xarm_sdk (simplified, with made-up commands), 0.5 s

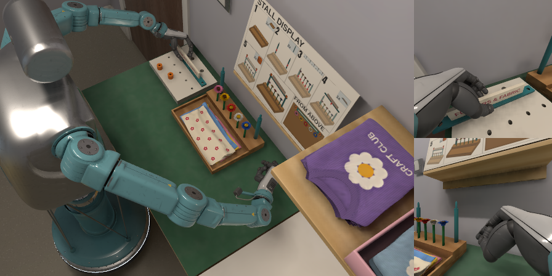R 598 -381 111, 32 77 -56, 88 -2 48, 0, tips 21 44 80, 18 47 124, 6 44 75. L 635 229 67, 0 -57 -82, -100 0 0, 26, tips 15 -26 124, 21 -68 126, 4 -67 125. Base. Camera 61 -820 1399, 28 42 -86, 85 -53 2
right.set_servo_cartesian([598.2, -381.1, 110.8, 139.4, -43.0, 118.9])
right.set_gripper_position(0)
right.move_thumb(21.1, 43.8, 80.4)
right.move_index(17.7, 47.4, 124.4)
right.move_middle(5.7, 43.5, 74.9)
left.set_servo_cartesian([635.3, 229.4, 67.2, 180.0, -34.9, -90.2])
left.set_gripper_position(233)
left.move_thumb(14.8, -26.1, 124.4)
left.move_index(21.1, -67.6, 125.8)
left.move_middle(4.2, -67.2, 125.3)
base.move(0.0, 0.0, 0.0)

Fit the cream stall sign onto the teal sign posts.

right.set_servo_cartesian([598.1, -381.0, 110.8, 139.4, -43.0, 118.9])
right.move_thumb(21.1, 43.9, 80.5)
right.move_index(17.7, 47.4, 124.7)
right.move_middle(5.7, 43.5, 74.8)
left.set_servo_cartesian([635.8, 229.5, 60.5, 180.0, -34.8, -90.2])
left.set_gripper_position(220)
left.move_thumb(14.8, -28.1, 124.4)
left.move_index(21.1, -65.1, 125.8)
left.move_middle(4.3, -65.7, 125.2)
base.move(0.0, 0.1, 0.0)
